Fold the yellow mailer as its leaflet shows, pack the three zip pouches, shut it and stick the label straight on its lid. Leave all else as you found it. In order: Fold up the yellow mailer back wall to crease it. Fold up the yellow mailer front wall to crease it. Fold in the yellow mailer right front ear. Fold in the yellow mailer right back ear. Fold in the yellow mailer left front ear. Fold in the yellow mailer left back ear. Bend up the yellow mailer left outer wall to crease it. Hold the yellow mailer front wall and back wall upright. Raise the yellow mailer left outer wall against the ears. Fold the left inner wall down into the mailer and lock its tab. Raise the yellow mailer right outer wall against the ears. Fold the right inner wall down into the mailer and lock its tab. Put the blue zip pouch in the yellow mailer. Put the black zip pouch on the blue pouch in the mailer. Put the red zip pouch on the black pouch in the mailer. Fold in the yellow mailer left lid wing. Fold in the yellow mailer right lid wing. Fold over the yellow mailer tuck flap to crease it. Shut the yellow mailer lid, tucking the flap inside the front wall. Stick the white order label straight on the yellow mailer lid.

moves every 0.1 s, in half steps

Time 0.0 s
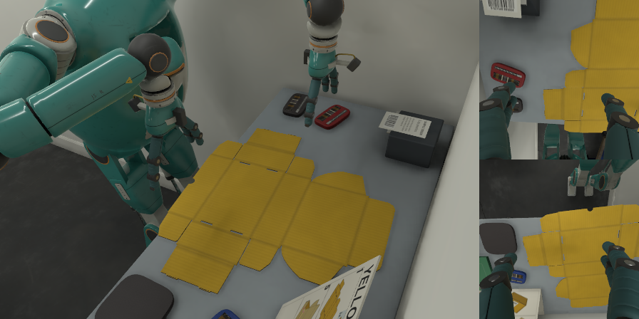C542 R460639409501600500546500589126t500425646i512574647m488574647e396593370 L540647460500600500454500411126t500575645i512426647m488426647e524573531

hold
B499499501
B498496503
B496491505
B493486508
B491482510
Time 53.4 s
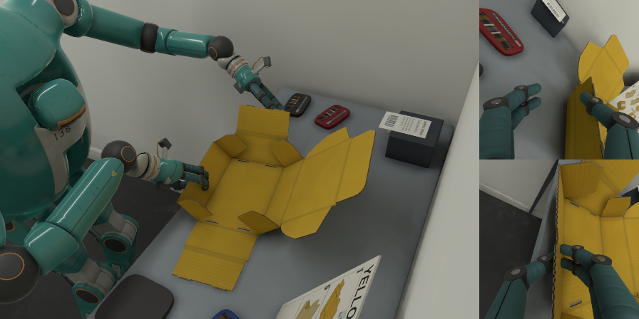C542 R465680432561572534579442479000t500493643i512507645m488507645e398639344 L515667485561552441481436425058t500540646i512465646m488465646e418644561

L517510579511498498500
L521476570510498497500
L517474542t500499500
L507490515
hold
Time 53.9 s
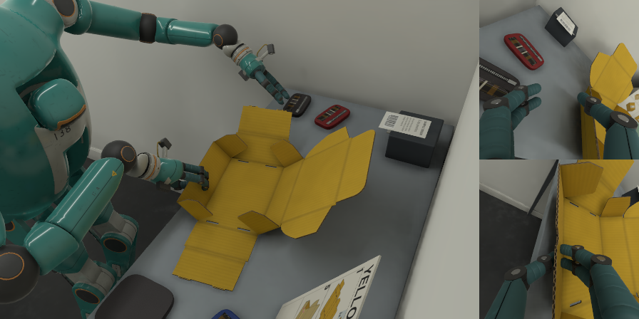C542 R465680432561572534579442479000t500493643i512508645m488507645e398639344 L518665497563554444481441422055t500537645i512465646m488465646e417638567

hold
R499500502t500518490i500482490m500488495 L486476462512506504500t500502500i500498500m500498500
R499498502t500512494i500488494m500493497 L470452426525514506500t500504500i500495500m500496500
R499498502t500504498i500496498m500497499 L464440410531516508500
R499498502t500499500i500501500m500501500 L464450410531514508500t500504500i500496500m500496500
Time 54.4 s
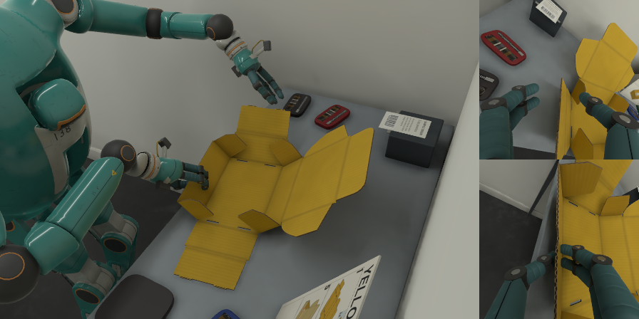C542 R464680433561572534579442479000t500492644i512508645m488508645e399639344 L512655482555566449476454414062t500540645i512461646m488462646e425634563

R497496500t500498500i500502500m500502500 L465462405530512507500t500504500i500496500m500496500
R494492501t500500499i500500499m500500499 L468478402528510506500t500504500i500496500m500496500e568474431
R483478503t500499500i500501500m500501500 L470492399528508503500t500505500i500495500m500495500e563480420
R472462504t500497500i500503500m500503500 L473504398526506502500e556490410
R466456505502498504500t500490501i500509501m500509501 L473518398523506502500t500505500i500495500m500494500e548498404
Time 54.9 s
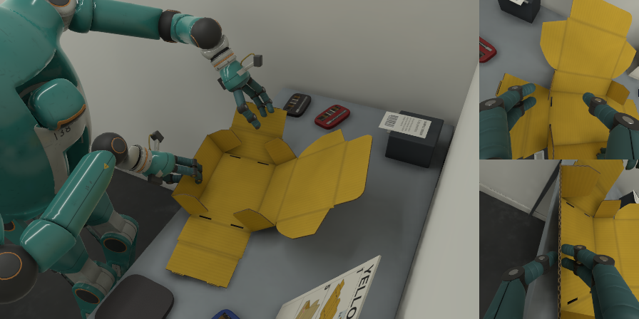C542 R460674434561572535579443480005t500489644i512511646m488511645e399638343 L503653456549579464470476408073t500546645i512456647m488456646e442628544

R470452500507496508500t500490501 L475526402524504500500m500496500e540498401
R490448470515492513500m500507502 L474538407524502498500t500504500i500495500m500495500e530502401
R512448437525488520500t500496501m500504501 L475548412525502496500t500503500i500497500
R530458415532490521500e452406420 L478562425525502496500
R540470408533492519500e448420435 L480572439524502495500
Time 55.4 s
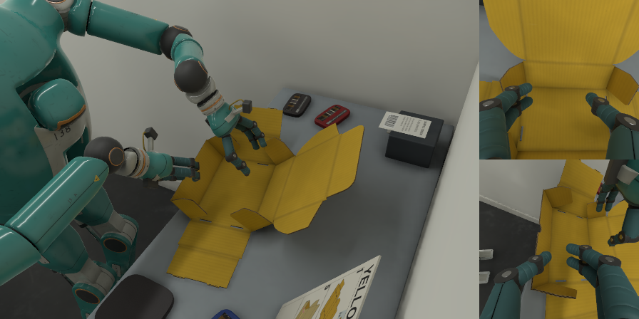C542 R461662420547571553588459477022t500480645i512519646m488519646e393622329 L497666433551584482468499405082t500550645i512451647m488451646e449629517

R546486403533496519500e446466458 L485576459516502495500
R546498403534498518500t500498500i500503500m500502500e451518482 L492572477511500495500
R539508417531498515500e464538496 L497560490506500499500
R526514437525498510500t500497500i500504500m500504500 L498550496503500500500
R520514455519498509500t500496500i500504500m500504500 L500544500
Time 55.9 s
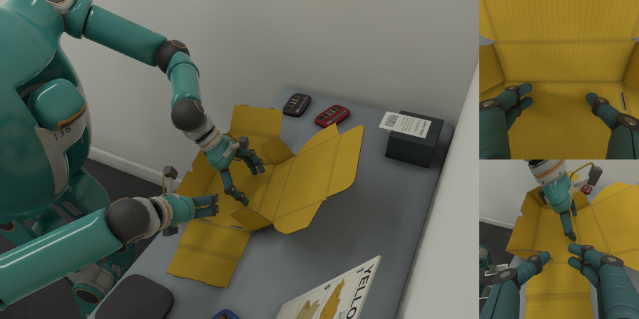C542 R471663399536560571593478471028t500477645i512522646m488522646e382623324 L495682429553584488467508406083t500550645i512451647m488451646e446635508

R516518465516500509500m500504500 L499544502
R512520469514500508500t500495500i500504500m500505500 L499528502
R514522468514500505500
R515522469514500505500t500495500i500505500m500505500
R515520469514500508500t500497500m500503500 Lt500502501
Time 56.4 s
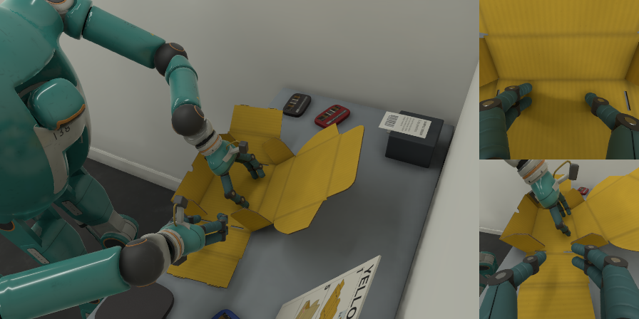C542 R474668390532552579594489469040t500471645i512527646m488528647e382630327 L495685428554583487467506406082t500549645i512451647m488450646e445637508

R515520469514500508500t500495500i500506500m500505500 Lm500501501
R514522471514502505500t500497500i500503500m500503500 Lt500503501
R512522469514502505500t500494500i500506500m500506500
R514520471512502507500 Lm500502501
R511512481508500503500 Lt500504500
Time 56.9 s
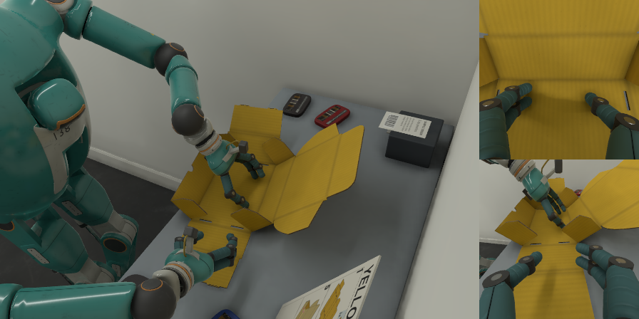C542 R477674383530544585594499467052t500465645i512534647m488534647e385635331 L495684428554583486467506406082t500549645i512451647m488450646e445637508

Lm500502501
R503498500500500500500
Lt500504501
Lt500504501
Rt500491501i500509501m500509501 Lm500501502
Rt500469500i500531500m500531500 Lt500505500
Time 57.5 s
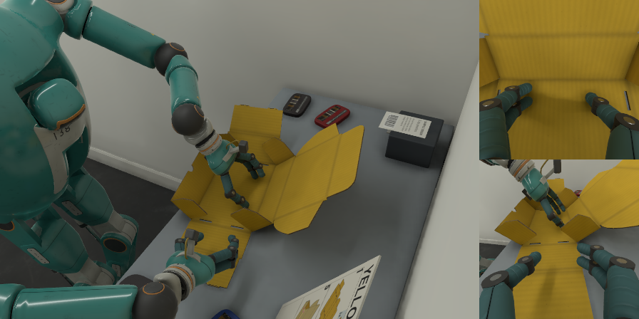C542 R477674382530543585595499467056t500463646i512536647m488536647e386636332 L495684429554583486467506406082t500550646i512451647m488451647e445637508

Rt500448491i500553491m500553491 Lm500501501
Rt500445481i500554484m500554484
Rt500461480i500538483m500538483
Rt500479485i500522486m500522486
Rt500492493 Lt500505500
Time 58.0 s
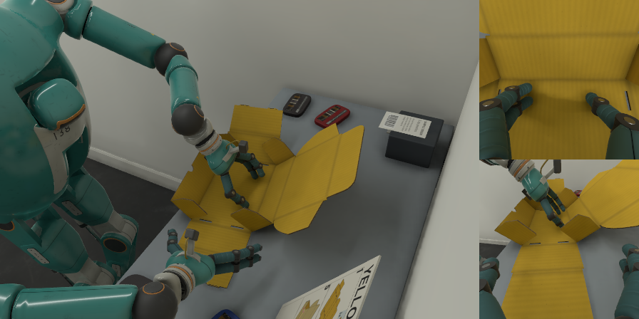C542 R477674382530543585594499467126t500404632i512597632m488597632e386636332 L495684429554583487467507406082t500550646i512451647m488451647e445637508

hold
Rm500503498
R503504500
R508526503502486501500
R515550511500470503500
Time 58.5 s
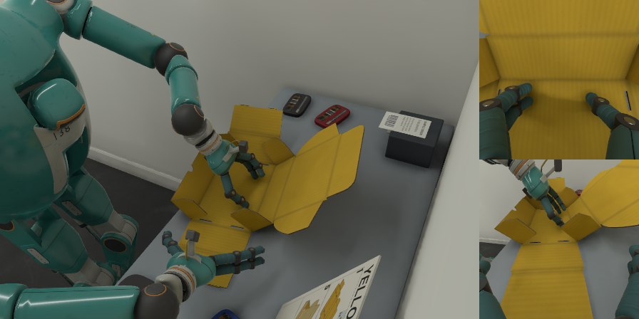C542 R477676383527543586596499471126t500398626i512600630m488602628e388636334 L495684429554583487467507406082t500550646i512451647m488451647e445637508

R519544529500470503500 Lm500499500
R520524544502480501500
R519512551500490500500
R520510554500496500500 Lt500505500m500499500
R520510557 Lt500506500
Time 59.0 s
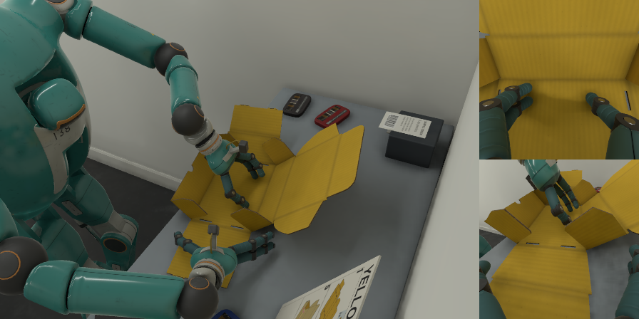C542 R481683394512542590599500487126t500398626i512600630m488602628e403638347 L495684429554583487467506406082t500550646i512451647m488451647e445637508

R521510560
R505498548498504499500e491506496
R478484531498504496500e460506460
R457488521499504494500i500502499e443512453
R455506524501506496500i500502498
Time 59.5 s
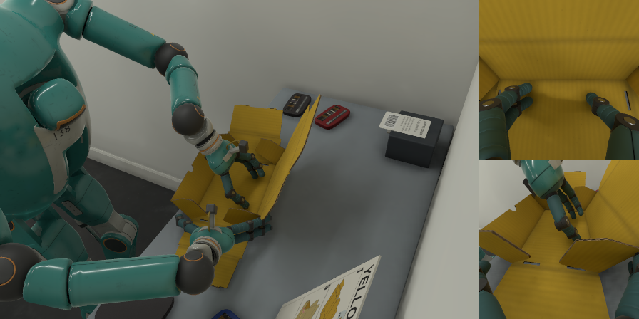C542 R479681405515543589599497484126t500398626i512602629m488602628e397640344 L495684429554583487467506406082t500550646i512451647m488451646e445637508

R472512532500514497500 Lm500499500
R490510540501524498500t500502502i500499501m500498502
R502504534502520501500t500501501i500498501m500499501
R505500516t500504503i500496503m500497502
R507498508500498503500 Lm500499501
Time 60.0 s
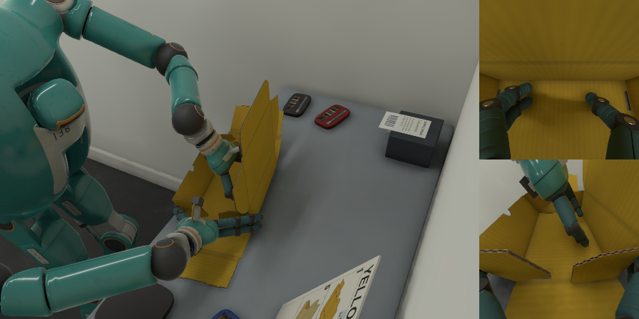C542 R476682410531542585595496468126t500399627i512603628m488601630e388644340 L495684429554583486467506406082t500550646i512451647m488451646e445637509

R508498506i500497502
R508496503500496503500i500499501m500499501 Lt500507499
R509496501500496503500
R512496501500496503500
R510496500500496503500t500503503i500496503m500497502
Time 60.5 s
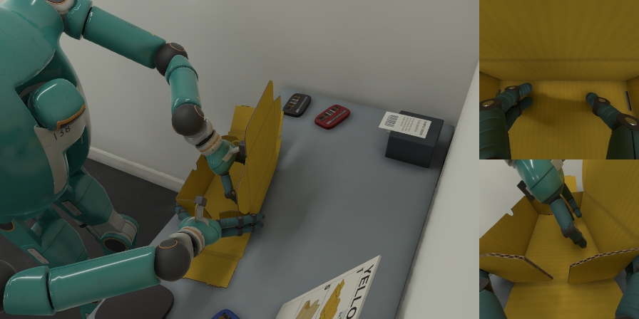C542 R478681410529542586595498469126t500402628i512602629m488599631e389644340 L495684429554583487467507406083t500550645i512451647m488451647e445637508

R508496499500498503500
R508496499 Lm500498500
R508496499499498502500t500502502m500498501 Lt500507500
R508496499t500503502i500497502m500498501
Ri500496503 Lm500497501
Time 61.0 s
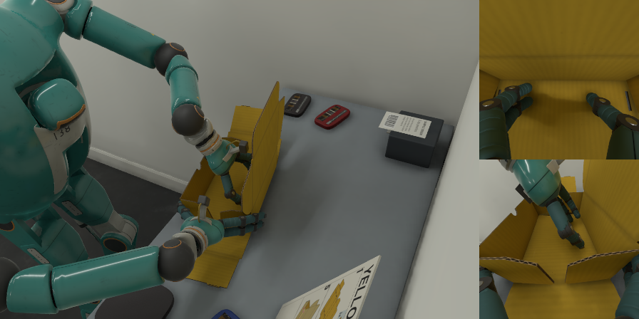C542 R478681410528542586595500470126t500404631i512600630m488596633e391643341 L495684429554583487467507406083t500551645i512451647m488451646e445637508

R504498498t500503502i500496503m500498501 L499522502t500506501
hold
Ri500497502
Ri500497502
Rt500502501i500497502 Lm500497500
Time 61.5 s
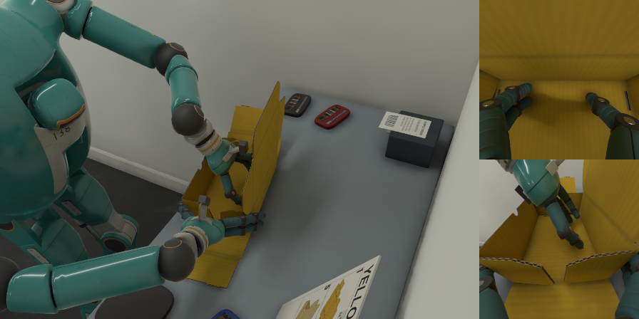C542 R479680409527542586595500470126t500406632i512597632m488593634e391643341 L495684429554583487467506406083t500550646i512451647m488451647e445637508

Rt500502502i500497502m500499501
L495494504t500507500
L490454507e514476505
Rt500503502i500497502m500499501 L492416511500498497500t500502500m500500499e520464517
Ri500497502m500499501 L493404522496498495500t500496500e517464527
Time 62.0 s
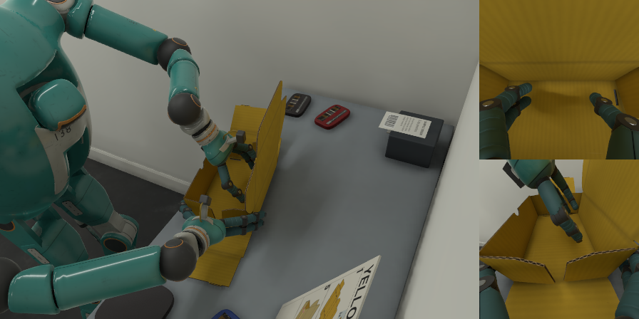C542 R479680409527542586595500470126t500407633i512596633m488592635e391642341 L494675430554583487468507406090t500556646i512451647m488448647e447633510

Ri500497502 L500416540493496492500t500494500i500502500m500501500e511474543
Rm500499500 L514420552490496490500t500497499i500501500m500501500e509476556
L521430560490496490500t500496499i500503500m500503500e503478564
L527434562488496489500t500501500i500501500m500501500e498480563
Rt500503503i500495503m500497501 L538434557488496486500t500498500i500502500m500502500e495478561
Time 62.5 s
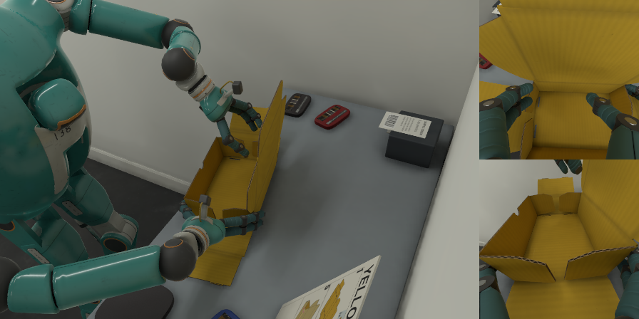C542 R479680409527542586595500470126t500408634i512594634m488591636e391642341 L498653443562576482471501404082t500551645i512453647m488451646e449626525

Rt500503502 L548444553486496485500t500493500i500505500m500506500e494482555
Ri500496502m500498501 L565466530488500486500t500499500i500500501m500501500e496490536
Rt500504502i500495502m500498501 L582494500489504487500t500500501i500498500e500500507
R500502500t500504503i500495503 L590514482492506487500t500503500e502506484
Rt500504503i500495503m500497501 L588530475491504489500t500501500e503512472
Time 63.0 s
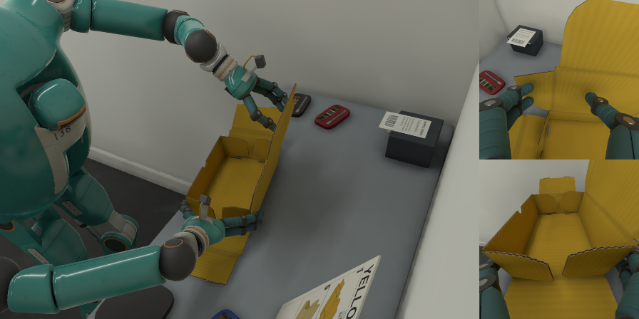C542 R479680409527542586595500470126t500410635i512592635m488588637e391643341 L517646448571566474470494405080t500550646i512453647m488452646e449624531

Rt500505503i500495503m500497501 L580548475493500492500i500498499e501516461
Rt500507503i500493504m500496502 L571564478496498495500i500499500e501522451
Rt500507504i500493504m500496503 L546550484500496497500e500516463
L516526492501496498500t500499500
Ri500496502m500497502 L478486503503496500500i500501500
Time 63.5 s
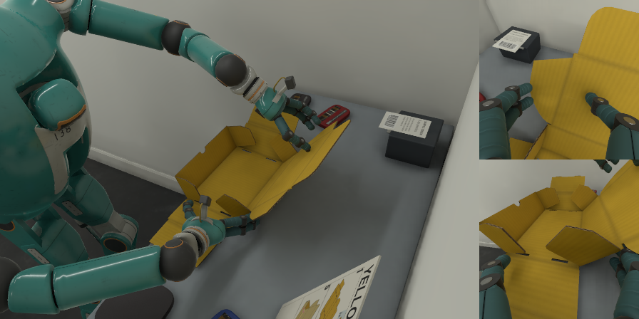C542 R479680409527542586595500470126t500419640i512583640m488583640e391643341 L532656443574562473471493404081t500549646i512451647m488452646e449627522

Rt500504502i500496502m500496502 L442458515506494502500t500498500i500502500m500501500
Rt500504502i500496503m500496502 L430450525506494505500t500497500i500503500m500503500
Rt500504502m500496502 L454470519t500500499i500501500m500501500
Rt500503502i500496502m500497502 L484494508500498503500t500500499
Rt500504502i500496502m500496502 Lt500501500
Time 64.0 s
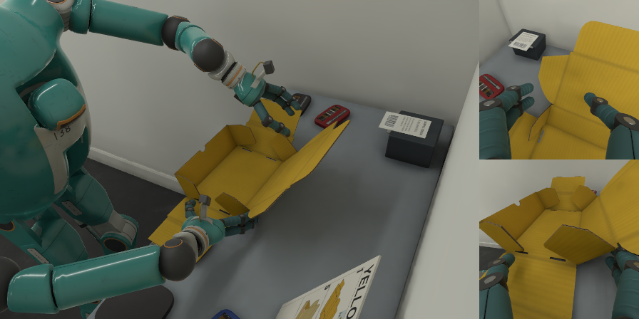C542 R479680409527542586595500470126t500423643i512579643m488578643e391643341 L520648448573564478475495403078t500548645i512453647m488454646e449626527

Rt500509504i500491504m500492504
Rt500512505i500488506m500488506 L500500500
Rt500499501i500496504m500498503
Ri500500502
Rt500493498i500504500m500504499
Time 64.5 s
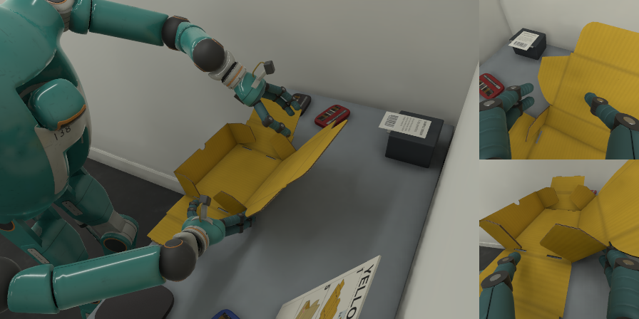C542 R479680409527542586595500470126t500428647i512571648m488572647e391643341 L520648448573564478475495403078t500548645i512453647m488454646e449626527

hold
Ri500502499 L488496523498500503500t500498500i500501500m500502500
L464488570493500510500t500492500i500506500m500506500
L453486605489500515500t500495500i500505500m500505500e464496607
Ri500500499 L461496610487502515500e453492612
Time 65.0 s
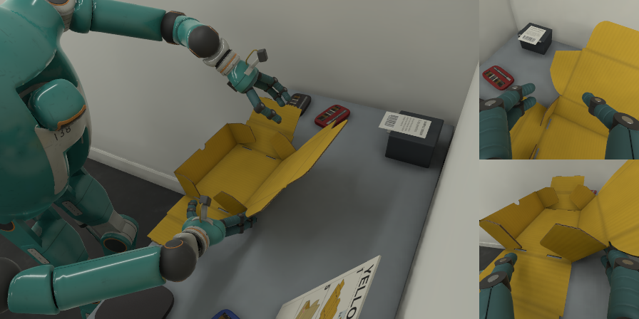C542 R479680409527542586595500470126t500425646i512574647m488574647e391643341 L514646460570567475476489404069t500543645i512457647m488457646e444626540

L474506603482504514500t500494500i500506500m500507500e444494608
L481510597479506512500t500498500i500503500m500503500e436492602
L485516595479506509500t500498500
L489522593479506509500t500490498i500508499m500508499
L497542582477506508500t500498500i500501500m500501500
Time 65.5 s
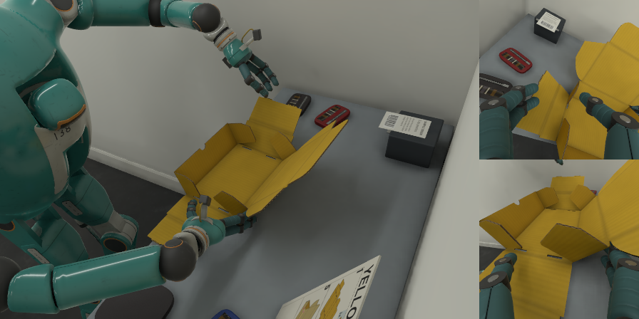C542 R479680409527542586595500470126t500425645i512574646m488574647e391643341 L509649486561568459473469409060t500539645i512462646m488462646e427624567

L510564564476506505500t500491499i500507499m500507499
L517582547479504505500t500501501i500500501m500500501
L520588537482502501500
Ri500500501 L517574527486500499500e481528499
L508540513493500500500t500502500m500499500
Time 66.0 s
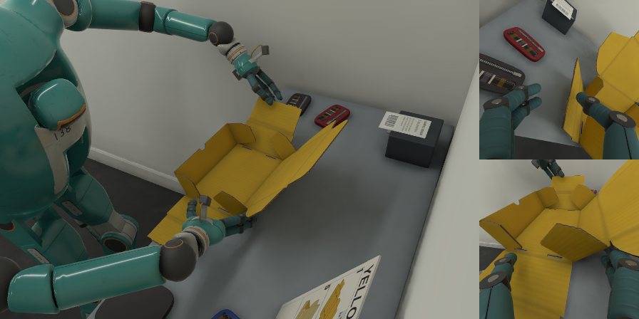C542 R479680409527542586595500470126t500425645i512574646m488574647e391643341 L513668499557561445472452417054t500535645i512464647m488465647e417631572

hold
Ri500499500
hold
hold
R494486481t500497498i500504497m500503498 L497460490503504502500t500501500m500499500
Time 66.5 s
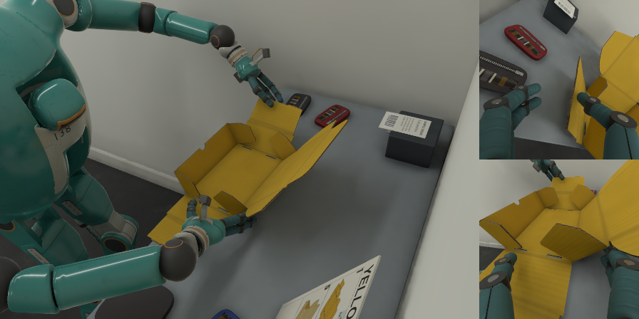C542 R479680409527542586595500470126t500425645i512573647m488574647e391643341 L513669499557561445472452417055t500536645i512464647m488465647e417631572

R488472462t500496498i500506497m500504498 L493420475509510501500t500503500i500497500m500496500
R485464452t500493496i500510494m500508496 L488416449514516501500
R487470456t500499500i500505498m500502500 L481442424519520501500t500504500i500496500m500496500
R494480461502498501500t500492495i500511493m500508495 L477462409522522501500t500504500i500496500m500496500
R502490467t500498499i500503498m500501499 L475478405523520502500t500504500i500496500
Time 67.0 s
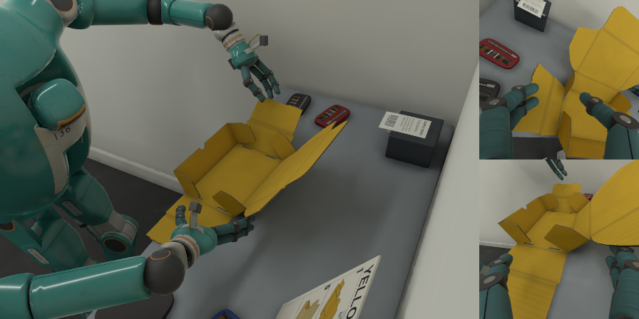C542 R476673398526542587596501471126t500418642i512584641m488581643e387638335 L508652481548570447458465416064t500541645i512460647m488460647e427624567

R505498469t500490493i500508494m500509493 L473494408523516502500t500505500i500495500m500495500
R507498470t500499499i500498501m500501499 L473502416520514500500
R508500469t500491493i500506495m500509493 L470512419520512497500t500505500i500495500m500494500
R510504470t500497498i500502499m500504498 L469522420520510497500m500496500e539502440
R511506471498500499500t500489491i500511493m500512492 L469530423522508497500t500506500i500494500m500495500
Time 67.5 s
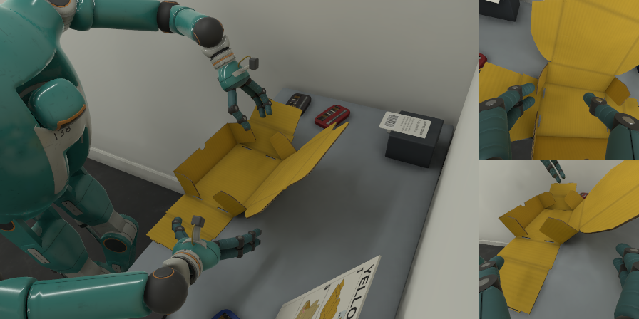C542 R478673390526542587596501471126t500410636i512589637m488589637e388637335 L500656459543579456448482416076t500547645i512454647m488454647e440624551

R512506469t500496497i500505497m500505497 L471536427521506495500t500504500
R511508468t500489490i500512492m500513492 L474552427522504494500m500497500
R511508471i500509494m500509494 L479568427525504493500
R507504483 L488580435523504492500
L499584447518502493500e505528432
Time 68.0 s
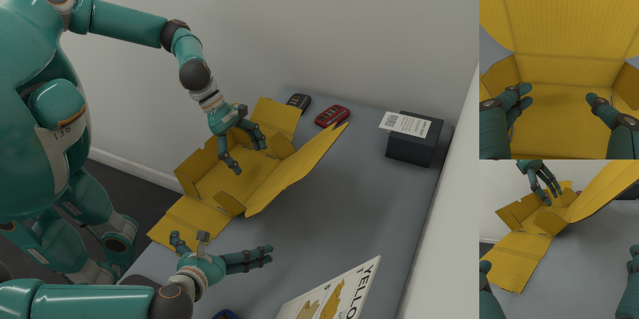C542 R481675383526542587596500471126t500399626i512601629m488602629e391637336 L495673441547584472444503417083t500550645i512451647m488451647e446630530

L508570466511502495500
L516548482505500496500
L523532485
L527526483
L527512480500490500500
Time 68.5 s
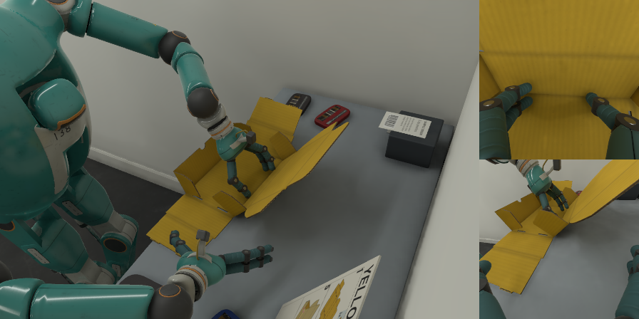C542 R481675383527543587596500471126t500399626i512602629m488602629e391636336 L500684435548584475445507417083t500550645i512451647m488451647e446634520

L525504479500480500500
L524500478500474500500
L523500479500474500500
L521498481500472500500
L517498483501474498500
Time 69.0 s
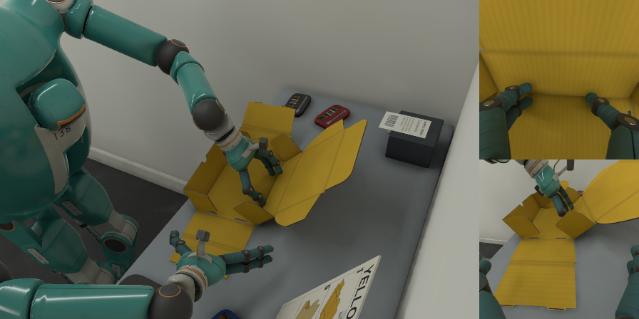C542 R481675383527543587596500471126t500399626i512602629m488602629e391637336 L506684430552584488467507406083t500550645i512451647m488451647e446634507

L493494492501484498500e503496482
L468488506e501502516
L454494516e496510529
L454502516e492514529
L465520511e491518519
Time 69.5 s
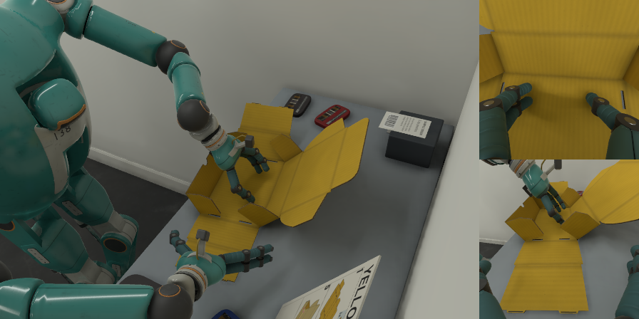C542 R481675383527542587596500471126t500399626i512602629m488602629e391636336 L497683432554584490471508405083t500550645i512451647m488451647e446635509

L480530507
L492522501
hold
hold
hold
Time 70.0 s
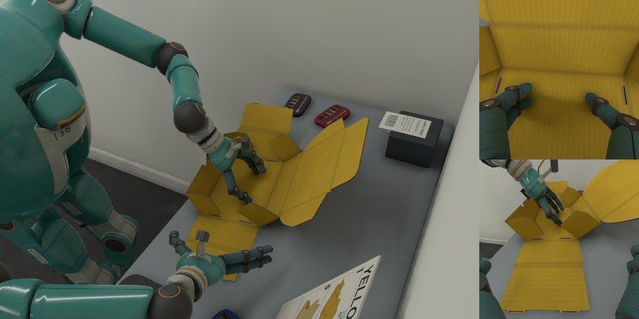C542 R480675383527543587596500471126t500399626i512602629m488602629e391637336 L496684432555583489471507404082t500549645i512451647m488450646e445637510

R503498500 Lt500502500
R504496498 Lt500503501
hold
R504496498 Lm500501500
Lt500503501
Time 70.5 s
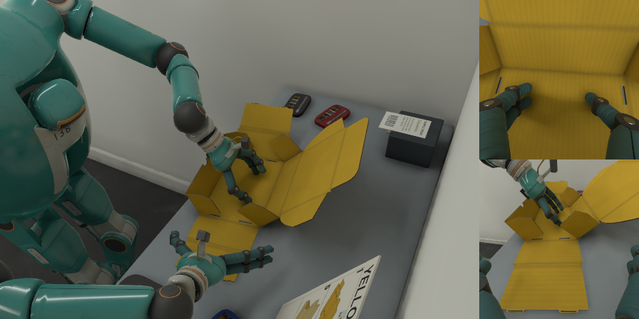C542 R481675383526543587596500471126t500399626i512602629m488602629e392637336 L496684432555583489471506404082t500549646i512451647m488450646e445637510

Lt500504500
R503502502500498500500
R504524518500486500500 L493520502505500504500m500501501
R505544534500476500500 Lt500504500
R512536548500480500500 Lm500501501
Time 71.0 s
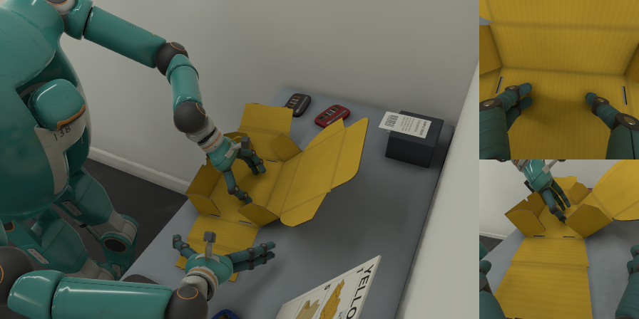C542 R481681388517542589598500482126t500399626i512602629m488602629e398638342 L496684432555583489472506404082t500550646i512451647m488450646e445637510

R517518552500488500500
R520508554 Lt500504500
R521508555e523498527 L494520501
R522510558e520500524
R519508556498502499500
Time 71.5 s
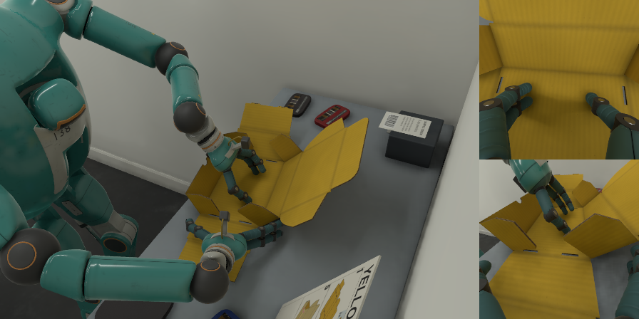C542 R486683403513542590599500485126t500399626i512602629m488602629e406638351 L496684432555583489472506404082t500550646i512451647m488451647e445637510

R494504542497504498500 Lt500505500
R472494529499504494500
R463494523499508494500
R470496528499512494500
R486498532500518497500
